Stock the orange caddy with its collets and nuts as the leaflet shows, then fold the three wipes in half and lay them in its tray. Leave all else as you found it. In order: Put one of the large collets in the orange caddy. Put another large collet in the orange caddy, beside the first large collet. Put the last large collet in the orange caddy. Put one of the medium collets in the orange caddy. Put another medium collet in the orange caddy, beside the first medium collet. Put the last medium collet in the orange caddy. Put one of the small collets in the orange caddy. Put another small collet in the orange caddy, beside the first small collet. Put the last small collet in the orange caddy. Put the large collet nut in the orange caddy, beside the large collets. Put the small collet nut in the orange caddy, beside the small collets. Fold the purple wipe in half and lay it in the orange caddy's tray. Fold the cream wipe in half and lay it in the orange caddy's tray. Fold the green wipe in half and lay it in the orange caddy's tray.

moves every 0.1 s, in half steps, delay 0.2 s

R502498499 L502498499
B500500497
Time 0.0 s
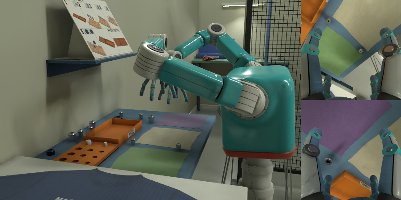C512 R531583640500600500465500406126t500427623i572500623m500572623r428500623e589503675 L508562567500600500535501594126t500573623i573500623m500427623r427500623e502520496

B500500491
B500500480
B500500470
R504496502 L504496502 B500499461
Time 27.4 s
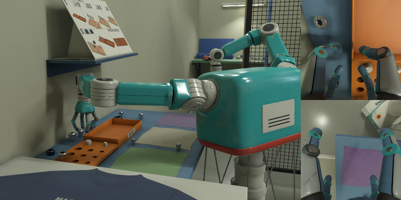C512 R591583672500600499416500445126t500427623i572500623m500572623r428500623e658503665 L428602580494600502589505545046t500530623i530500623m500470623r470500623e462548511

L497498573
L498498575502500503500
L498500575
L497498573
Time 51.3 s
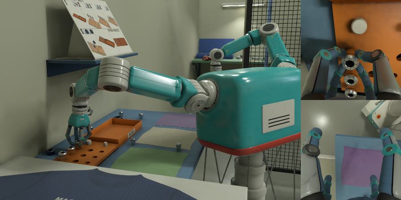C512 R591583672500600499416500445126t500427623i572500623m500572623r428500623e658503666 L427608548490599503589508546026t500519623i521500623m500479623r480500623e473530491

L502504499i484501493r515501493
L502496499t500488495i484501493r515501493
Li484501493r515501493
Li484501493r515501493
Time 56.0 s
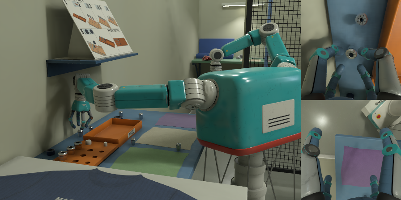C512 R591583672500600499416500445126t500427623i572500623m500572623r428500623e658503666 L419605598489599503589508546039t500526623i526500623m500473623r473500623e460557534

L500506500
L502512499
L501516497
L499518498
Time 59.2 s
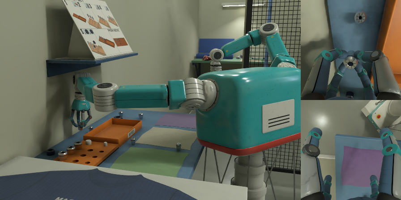C512 R591583673500600499416500445126t500427623i572500623m500572623r428500623e658503666 L419602597489599503589508546020t500517622i517500622m500483622r484500622e460557533

L543490442
L546496438
L546498438t500491495i487501493r512501494
L546498438i487501493r512501494
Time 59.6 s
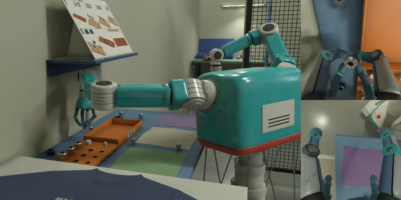C512 R591583672500600499416500445126t500427623i572500623m500572623r428500623e658503666 L427599585489599503589508546020t500517622i517500622m500483622r484500622e460552519

L544496439i487501493r512501494
L542496435i487501494m501512495r512501494
L537498431i487501494m501512495r512501494
L529498430i487501494m501512495r512501494
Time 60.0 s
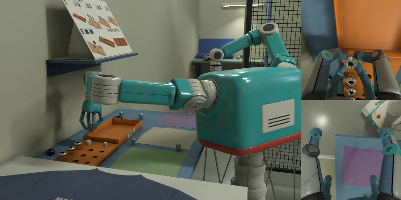C512 R591583672500600499416500445126t500427623i572500623m500572623r428500623e658503666 L438599570489599503589508546020t500517622i517500622m500483622r484500622e466541499

L520500428i487501494m501512494r512501494
L509500425i487501494m501512494r512502494
L499500425i487502494m501512494r512502494
L489502427i487502494m501512494r512502494
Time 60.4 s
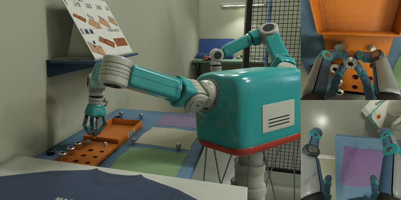C512 R591583672500600499416500445126t500427623i572500623m500572623r428500623e658503666 L442600556489599503589508546020t500517622i517500622m500483622r484500622e474528491

L483502428i487502494m501512494r512502494
L480502427i487502494m501512494r512502494
L478502429i487502494m501512494r512502494
L478502431i487502494m501512494r512502494
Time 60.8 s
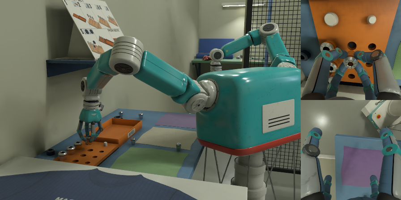C512 R591583672500600499416500445126t500427623i572500623m500572623r428500623e658503666 L440601540490599503589508546020t500517622i517500622m500483622r484500622e483515487

L479502437i487502494m501512494r512502494
L480502446i487502494m501512494r512502494
L485504455i487502494m501512494r512502494
L488502463i487502494m501512494r512502494
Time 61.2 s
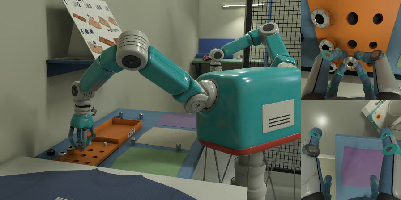C512 R591583672500600499416500445126t500427623i572500623m500572623r428500623e658503666 L435602526490599504589507546020t500517622i517500622m500483622r484500622e488511485

L491500470i487502494m501512494r512502494
L493498481i487502494m501512494r512502495
L495498489i487502494m501512494r512502495
Li487502494m501512494r512502494
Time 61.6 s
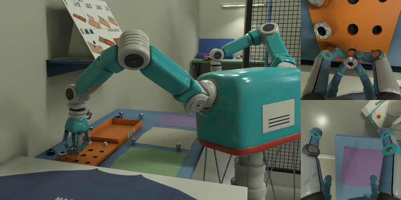C512 R591583672500600499416500445126t500427623i572500623m500572623r428500623e658503666 L432603518490599503589508546020t500517622i517500622m500483622r484500622e489511484

Li487502494m501512494r512502494
Li487502494m501512494r512502494
L502498499i487502494m501512494r512502494
Li487502494m501512494r512502494
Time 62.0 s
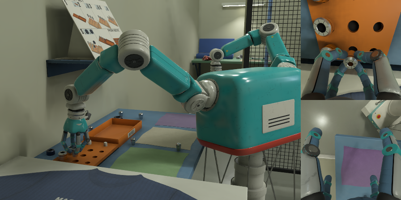C512 R591583672500600499416500445126t500427623i572500623m500572623r428500623e658503666 L432603517490599503589508546020t500517622i517500622m500483622r484500622e489511484

Li487502494m501512494r512502494
L500500500497502499500i487502494m501512494r512502494
L499504498496502498500i487502494m501512494r512502494
L499506498496500498500i487502494m501512494r512502494
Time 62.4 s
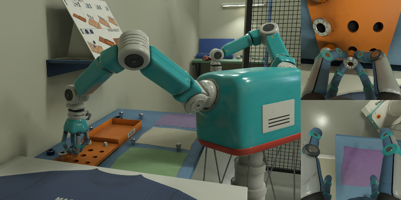C512 R591583672500600499416500445126t500427623i572500623m500572623r428500623e658503666 L432603517490599503589508546020t500517622i517500622m500483622r484500622e489511484

L501506497498500497500i487502494m501512494r512502494
L502508499498500497500i487502494m501512494r512502494
L502508499i487502494m501512494r512502494
L500506500i487502494m501512494r512502494
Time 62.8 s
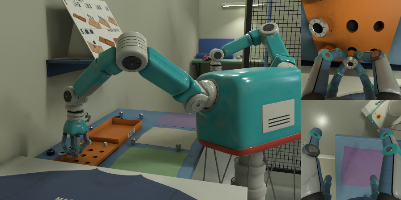C512 R591583672500600499416500445126t500427623i572500623m500572623r428500623e658503666 L432605517492600501589507545020t500517622i517500622m500483622r484500622e488512485

L502506499i487502494m501512494r512502494
L502508499i487502494m501512494r512502494
L500508500i487502494m501512494r512502494
L500508500i487502494m501512494r512502494
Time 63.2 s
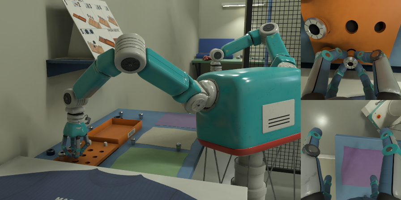C512 R591583672500600499416500445126t500427623i572500623m500572623r428500623e658503666 L432607517493600500589507545020t500517622i517500622m500483622r484500622e486513485

L502506499i487502494m501512494r512502494
L502506499i487502494m501512494r512502494
L502506499i487502494m501512494r512503494
L499506498i487502494m501512494r512503494
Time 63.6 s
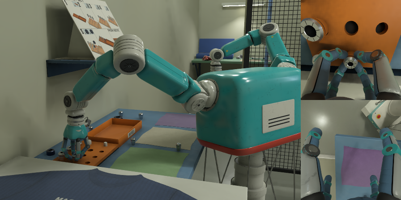C512 R591583672500600499416500445126t500427623i572500623m500572623r428500623e658503666 L432610517493600500589507545020t500517622i517500622m500483622r484500622e485514486

L500504500i487502494m501512494r512503494
L502496499i487503493m501512494r511503494
Li487503493m501512494r511503494
Li486503493m501512494r511503494
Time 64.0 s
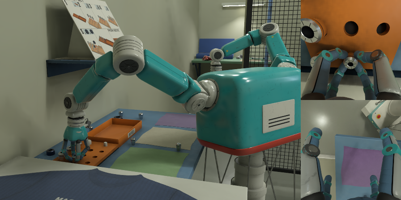C512 R591583672500600499416500445126t500427623i572500623m500572623r428500623e658503666 L432611517492600500589507545020t500517621i517500622m500483622r484500622e485515486

Li487503494m501512494r512503494
Li487503494m501512494r512503494
Li487503494m501512494r512503495
L500498500t500492496i489502495m501510495r509502496
Lt500497499i496501499m500504499r504501499
Lt500501500i501500500m500499500r499500500
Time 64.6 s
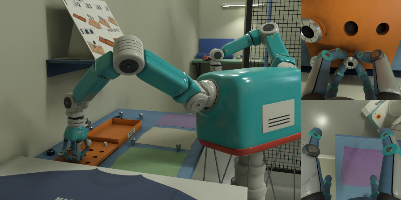C512 R591583672500600499416500445126t500427623i572500623m500572623r428500623e658503666 L432611517493600500589507545020t500517622i517500622m500483622r484500622e485515486

Lt500502500i502500500m500498500r498500500
Lt500503500i503500500m500497500r497500500
Lt500504500i504500500m500496500r496500500
Lt500505500i505500500m500494500r494500500
Lt500504501i505500501m500495501r494500501
Lt500503501m500496501
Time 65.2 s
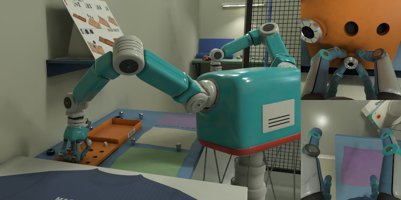C512 R591583672500600499416500445126t500427623i572500623m500572623r428500623e658503666 L432611517493600500589507545029t500522622i521500622m500479622r480500622e485515486

Lt500502501i503500501
hold
Lm500499500r499500500
Lt500502500
Lr499500500
hold
Lt500502501i501500500m500499500r499500500
L501494497
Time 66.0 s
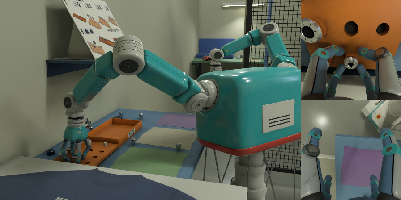C512 R591583672500600499416500445126t500427623i572500623m500572623r428500623e658503666 L432611517493600500589507545039t500526623i526500623m500474623r474500623e485515486

L501488497
L500480500t500499500
L501472502
L506466506
L512464516
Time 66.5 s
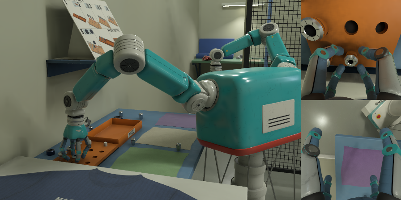C512 R591583672500600499416500445126t500427623i572500623m500572623r428500623e658503666 L431608517492600500589507545041t500527624i527500623m500473623r473500623e486513485

L523476533
L533490548
L539498558
L543498563
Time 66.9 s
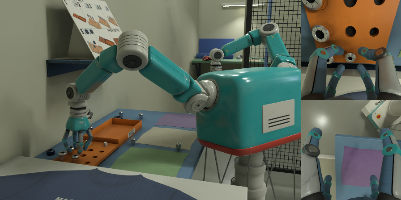C512 R591583672500600499416500445126t500427623i572500623m500572623r428500623e658503665 L434602521492600500589507545040t500527623i527500623m500473623r473500623e488511485

L543498563
L543498563
L542498566
L540498567
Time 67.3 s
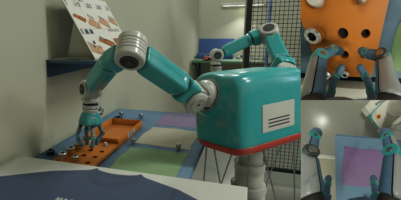C512 R591583672500600499416500445126t500427623i572500623m500572623r428500623e658503665 L444602536492600500589507545040t500527623i527500623m500473623r473500623e486512487

L539498565
L537498566502500499500
L535498570
L532496569502500499500
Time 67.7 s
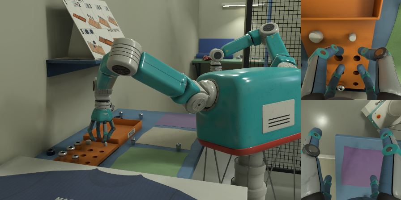C512 R591583672500600499416500445126t500427623i572500623m500572623r428500623e658503665 L452602549492600500589507545040t500527623i527500623m500473623r473500623e481518489

L531498571
L529498572502500499500
L527498573
L525498572502500499500
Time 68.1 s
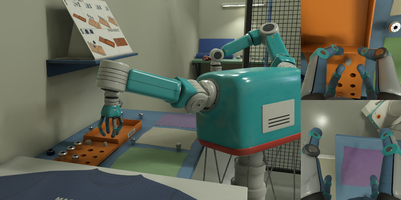C512 R591583672500600499416500445126t500427623i572500623m500572623r428500623e658503666 L459603565493600501589506545040t500527623i527500623m500473623r473500623e470535494

L522498571502500499500
L520498573502500499500
L521498574502500499500
L521498574502500499500
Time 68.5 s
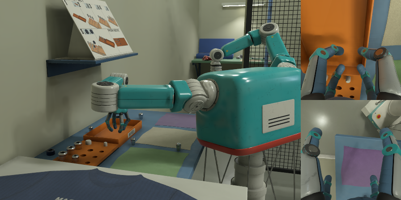C512 R591583672500600499416500445126t500427623i572500623m500572623r428500623e658503666 L465603581494600502589505545040t500527623i527500623m500473623r473500623e462552508

L520498573503500498500
L521498574
L519498575
L518498574503500501500
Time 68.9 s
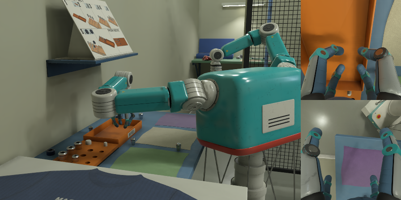C512 R591583672500600499416500445126t500427623i572500623m500572623r428500623e658503665 L469603598495600503589503545040t500527623i527500623m500473623r473500623e460561526

L520498573
L520496573502500499500
L521496574
L521498574502500499500
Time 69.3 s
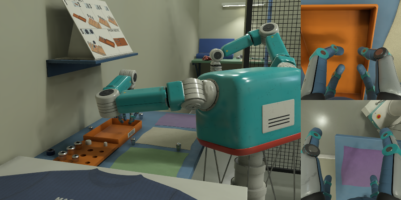C512 R591583672500600499416500445126t500427623i572500623m500572623r428500623e658503665 L473603614496600504589502545040t500527623i527500623m500473623r473500623e462565543

L521498574504500500500
L520498573
L520498573
L518498574502500499500
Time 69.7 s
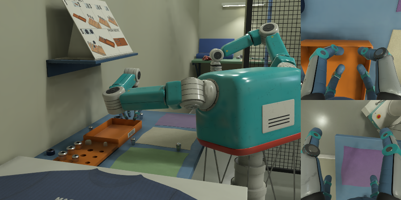C512 R591583672500600499416500445126t500427623i572500623m500572623r428500623e658503665 L479603633497600505589501545040t500527623i527500623m500473623r473500623e469565562

L518498574
L520498573
L521500570
L519502566
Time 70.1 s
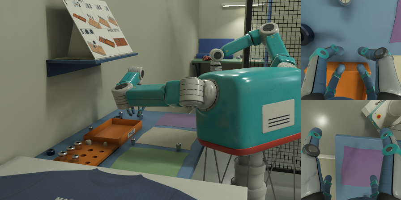C512 R591583672500600499416500445126t500427623i572500623m500572623r428500623e658503665 L482603647497600506589500545040t500527623i527500623m500473623r473500623e475564574

L513502558
L512502549
L510502538
L508502531
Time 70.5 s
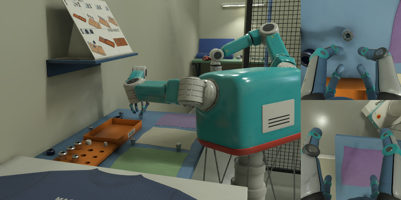C512 R591583672500600499416500445126t500427623i572500623m500572623r428500623e658503665 L486604662497600506589500545040t500527623i527500623m500473623r473500623e487560587

L506502520
L503500512
hold
hold
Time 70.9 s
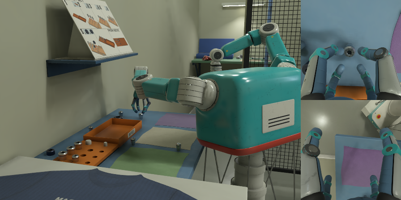C512 R591583672500600499416500445126t500427623i572500623m500572623r428500623e658503665 L487605669497600506589500545040t500527623i527500623m500473623r473500623e496558594

hold
L500498500
L500500500
L501504502
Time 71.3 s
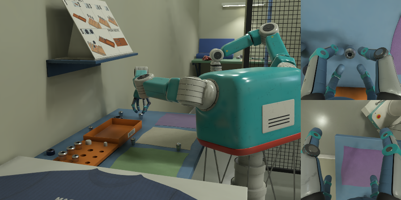C512 R591583672500600499416500445126t500427623i572500623m500572623r428500623e658503665 L487605670497600506589500545040t500527623i527500623m500473623r473500623e497557595

L499510503
L499512503
L501514502
L500514500
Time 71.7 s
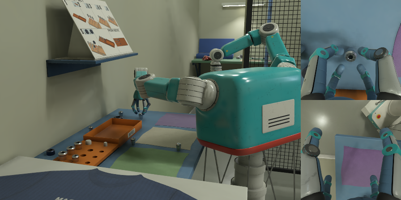C512 R591583672500600499416500445126t500427623i572500623m500572623r428500623e658503666 L487607671497600506589500545040t500527623i527500623m500473623r473500623e498558596

L499512498
L501506497
L502502499
hold
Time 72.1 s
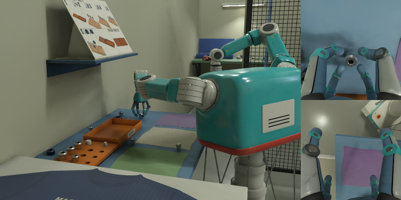C512 R591583672500600499416500445126t500427623i572500623m500572623r428500623e658503666 L487611671497600506589500545040t500527623i527500623m500473623r473500623e499559596

hold
hold
Lt500491500i492500500m500508500r509500500
Lt500487500i488500500m500512500r512500500
Li488500500m500512500r512500500
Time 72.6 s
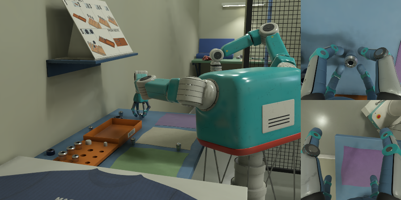C512 R591583672500600499416500445126t500427623i572500623m500572623r428500623e658503666 L487611671497600506589500545039t500526623i527500623m500473623r474500623e500559596

Li494500500m500506500r506500500
Lt500497499i498500499m500503499r503500499
Lt500493496i492500496m500509495r510500495
Lt500489494i486500493m500515492r515500492
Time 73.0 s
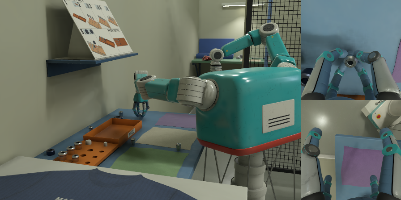C512 R591583672500600499416500445126t500427623i572500623m500572623r428500623e658503666 L487611671497600506589500545022t500517624i518500624m500482624r482500625e500559596

L501498497t500488493i484500491m500517491r517500490
Lt500488494i484500491m500517491r517500491
Lt500488494
Li484500492m500517491
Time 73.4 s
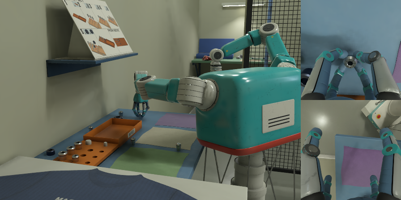C512 R591583672500600499416500445126t500427623i572500623m500572623r428500623e658503666 L487611671497600506589500545019t500515623i517500623m500483623r483500623e499559596

hold
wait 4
L502492499
L501486497
L502478496
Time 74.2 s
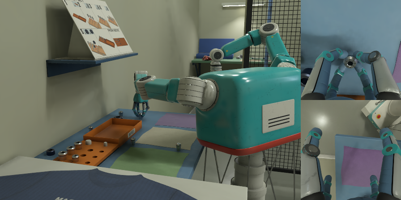C512 R591583672500600499416500445126t500427623i572500623m500572623r428500623e658503666 L487611671497600506589500545019t500515623i517500623m500483623r483500623e499560596

L501470494
L502460492
L503454486
L497458469
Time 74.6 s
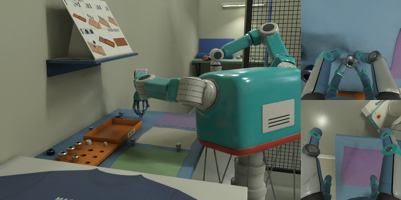C512 R591583672500600499416500445126t500427623i572500623m500572623r428500623e658503666 L487608671497600506589500545019t500515623i517500623m500483623r483500623e498558595

L491468449
L484482434
L483492428
L482496424e444526434
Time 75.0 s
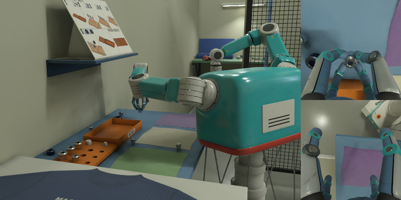C512 R591583672500600499416500445126t500427623i572500623m500572623r428500623e658503666 L486600664497600507589500545019t500515623i517500623m500483623r483500623e489557589

L482496424
L481496425
L483496425
L483496425
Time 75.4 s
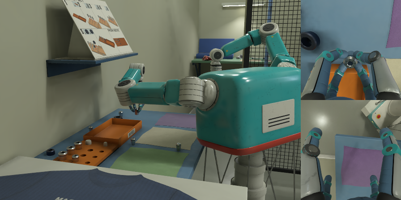C512 R591583672500600499416500445126t500427623i572500623m500572623r428500623e658502666 L481599646497600507589500545019t500515623i517500623m500483623r483500623e473562571

L482496426e463488427
L482496426e466480424
L483496425
L482496426
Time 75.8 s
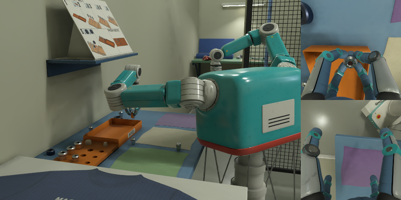C512 R591583672500600499416500445126t500427623i572500623m500572623r428500623e658503666 L478599632497600507589500545019t500515623i517500623m500483623r483500623e467562559

L481498425
L481496425
L480496427
L477496427500500500500
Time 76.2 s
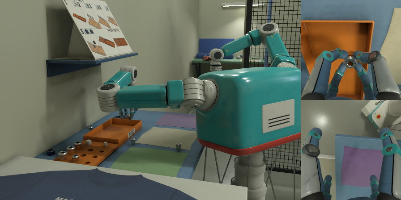C512 R591583672500600499416500445126t500427623i572500623m500572623r428500623e658503666 L473599616497600506589500545019t500515623i517500623m500483623r483500623e462560542

L477498427
L477498427
L475496428
L471496428
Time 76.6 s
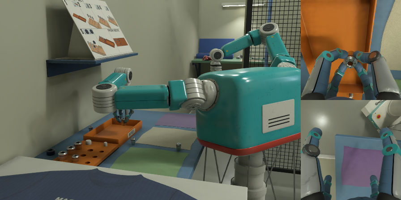C512 R591583672500600499416500445126t500427623i572500623m500572623r428500623e658503666 L468599598497600506589500545019t500515623i517500623m500483623r483500623e460555521

L471498428
L469498429
L469498429
L469496432
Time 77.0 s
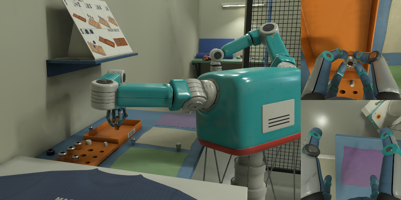C512 R591583672500600499416500445126t500427623i572500623m500572623r428500623e658503666 L461600582497600506589500545019t500515623i517500623m500483623r483500623e464546504

L466498432
L466498432
L468500431
L468500431
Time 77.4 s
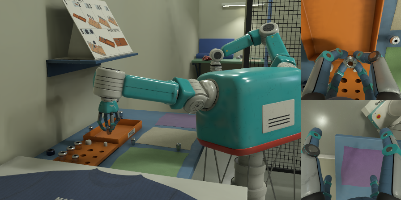C512 R591583672500600499416500445126t500427623i572500623m500572623r428500623e658503666 L454600567497600506589499545019t500515623i517500623m500483623r483500623e471532493

L466500432
L466502432
L467504433
L466504436
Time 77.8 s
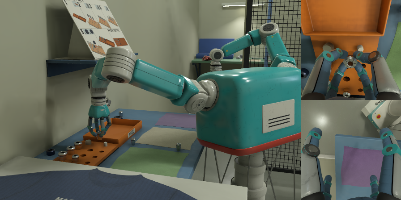C512 R591583672500600499416500445126t500427623i572500623m500572623r428500623e658503666 L447600554497600506589499545019t500515623i517500623m500483623r483500623e478521490

L471504440
L476504447
L481502455
L486502464
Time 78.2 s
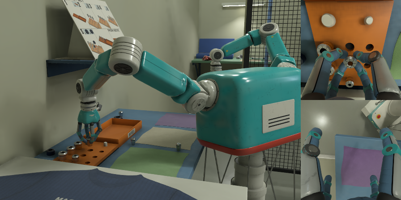C512 R591583672500600499416500445126t500427623i572500623m500572623r428500623e658503666 L439602539498600507589499545019t500515623i517500623m500483623r483500623e484515488

L489502471
L493500481
L497498488
hold
